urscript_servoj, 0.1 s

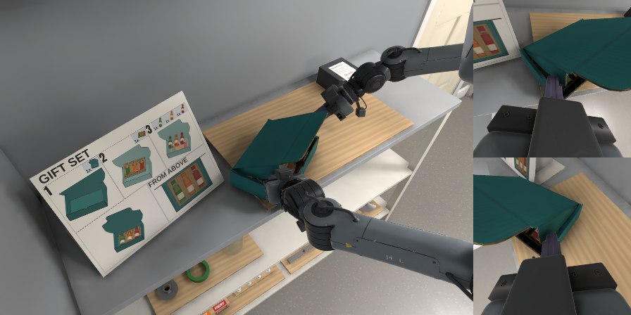R joints -28 17 2 98 -39 -15 0, 341 -196 117, 56 52 -64, 68 -73 0, 0. L joints -25 4 -7 98 -32 -25 -11, 348 64 117, 53 -56 -64, -72 -69 0, 0. Torso joints 725. Base. Camera 163 609 841, 32 -59 -74, -88 -47 -1
servoj([-0.4895, 0.2954, 0.0354, 1.7188, -0.6882, -0.2545, -0.0027]) # right
rq_move(255) # right
servoj([-0.4394, 0.0723, -0.1272, 1.7040, -0.5584, -0.4327, -0.2000]) # left
rq_move(255) # left
set_torso([0.725])
set_base([0.000, 0.000, 0.0000])

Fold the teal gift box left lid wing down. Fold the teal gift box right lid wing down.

servoj([-0.4880, 0.2961, 0.0342, 1.7183, -0.6910, -0.2555, -0.0014]) # right
rq_move(244) # right
servoj([-0.3331, 0.0872, -0.1235, 1.7156, -0.5851, -0.6459, -0.1113]) # left
rq_move(254) # left
set_base([0.000, 0.000, -0.0002])
